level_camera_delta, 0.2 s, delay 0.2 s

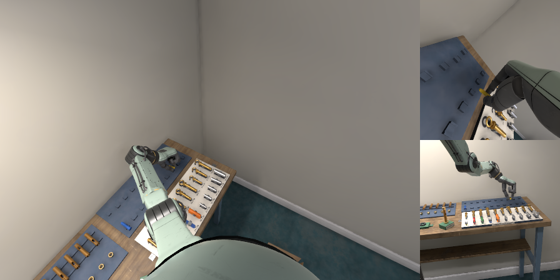R -192 875 573, 28 95 -10, 47 -5 88, 0, tips 19 42 149, 22 66 150, 8 53 79, -13 50 70. Base. Camera 951, 0 76 65, 100 0 0

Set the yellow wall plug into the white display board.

R502490468500473500501t502511497i502489497m500501498r500502497
